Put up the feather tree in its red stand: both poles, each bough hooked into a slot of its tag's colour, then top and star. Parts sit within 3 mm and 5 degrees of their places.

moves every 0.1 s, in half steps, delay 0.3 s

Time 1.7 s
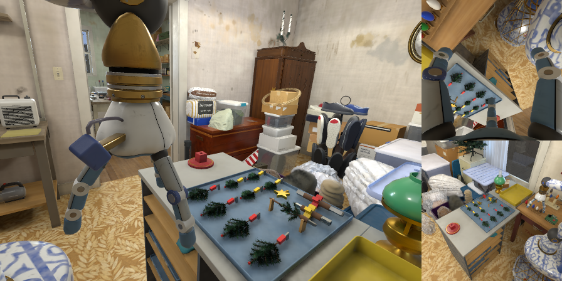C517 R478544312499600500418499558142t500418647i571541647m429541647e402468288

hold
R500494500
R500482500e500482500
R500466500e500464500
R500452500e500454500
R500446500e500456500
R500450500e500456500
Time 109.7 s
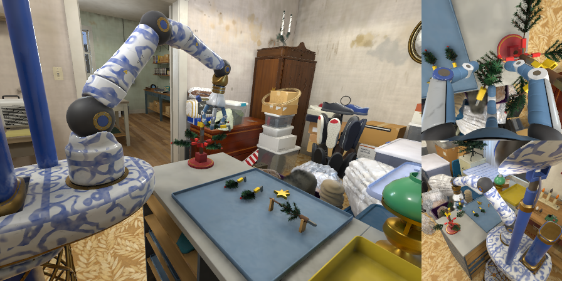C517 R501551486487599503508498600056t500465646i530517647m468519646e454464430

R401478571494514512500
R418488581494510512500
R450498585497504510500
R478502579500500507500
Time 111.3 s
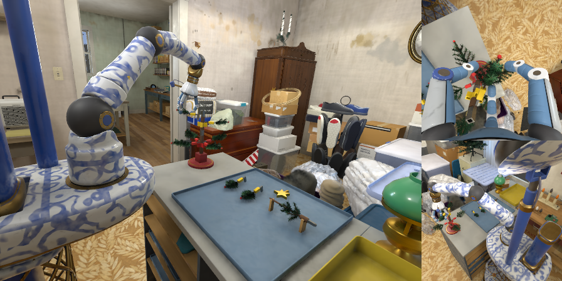C517 R467542517473596502528506596055t500465646i530517646m468519646e447473444

R504508499
R504512499
R500512500
R500508500
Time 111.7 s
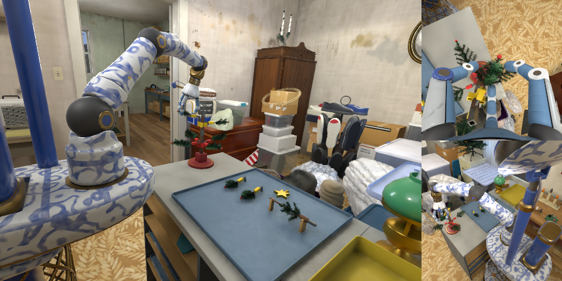C517 R468544516471596501527507596055t500465646i530517646m468519646e449474444

hold
hold
hold
R500510500i495496499m508493498e493504507
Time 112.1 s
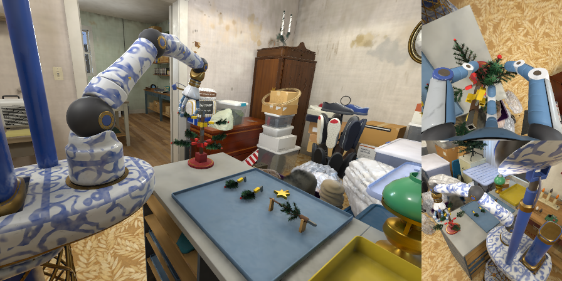C517 R468546516471596501527507596055t500465646i530517646m467519646e449474444

R500520500
R498522501
R499516498t500505499i496497499m506495499
R499508498t500502500i499499500m502498500
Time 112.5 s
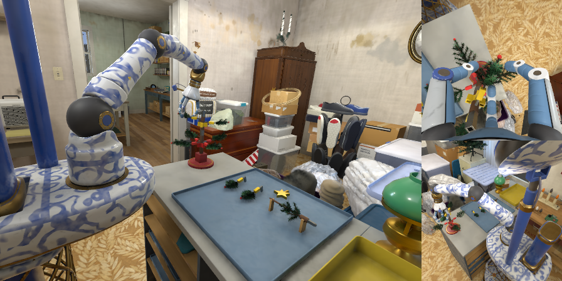C517 R468548516471596501527507596056t500465646i530517646m467519646e448475445

Rt500499500i501500500m499500500
R500500500t500499500i501501500m499501500
Rt500498500i502501500m498501500
Rt500498500i502501500m498501500
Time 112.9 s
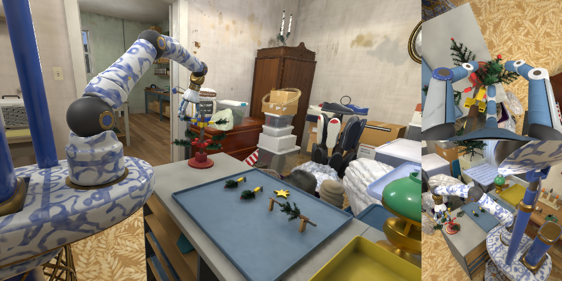C517 R468551516471596501527507596057t500464647i531517647m467519646e448475445

Rt500496500i503502500m497502500
Ri503502500m498501500
Ri503502500m499500500
hold
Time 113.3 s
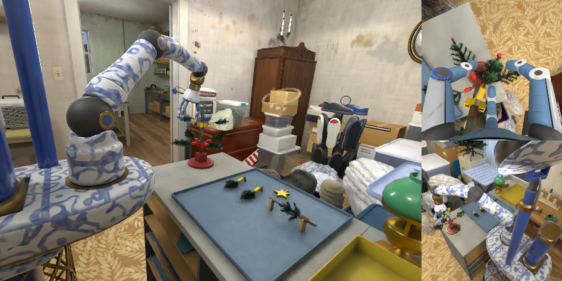C517 R468551516471596501527507596061t500462647i533519647m465520646e448475445

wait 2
R498486501t500495500i504503500m496502500
R497470500
R495452493m497502500
R494442485500496497500i502501500
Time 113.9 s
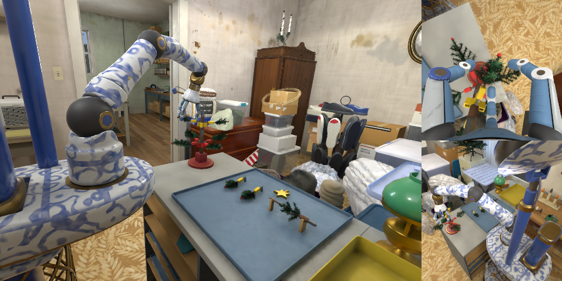C517 R468551516471596501527507596067t500459647i536520647m464521646e448475445

R494450457503488490500
R498470425504480485500
R516498398506476481500
R538524387508474480500
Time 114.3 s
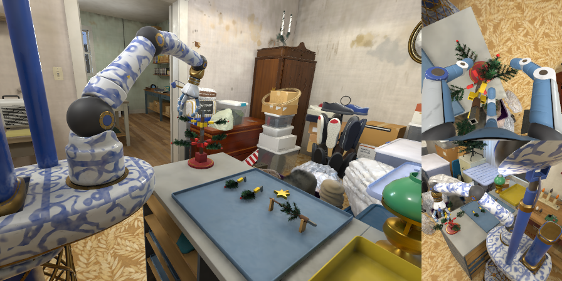C517 R467542514472596501526507596075t500454647i539523647m460522646e447472443

R554542390506474481500
R563552399503476483500
R570558408501478487500
R576564414500480490500
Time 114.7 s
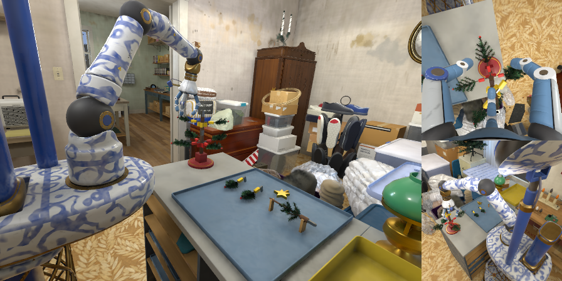C517 R471541496484599503511499599075t500454647i540523647m460523646e441458427

R580568419500482493500
R581570425500482493500
R584574432498480494500
R588576437498478494500e553530519
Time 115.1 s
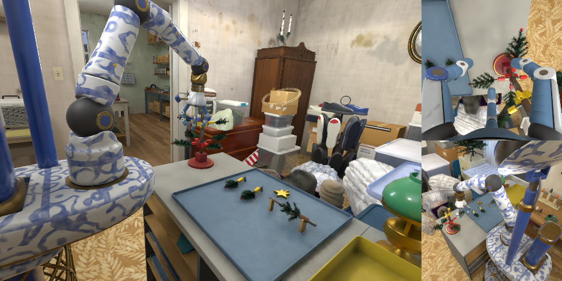C517 R485553476493600503494496600076t500454647i540523647m460523646e443454419

R588580445498476494500
R587582450498472494500
R587584457498470494500
R583584465498470494500
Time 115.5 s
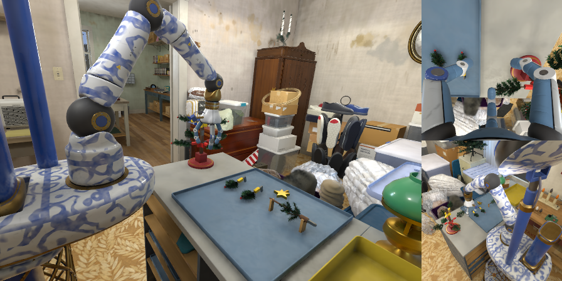C517 R503569461496600502479497598076t500454647i540523647m460523646e453458420

R564566476499474496500
R541546485498482497500
R520522493499492498500
R507508500
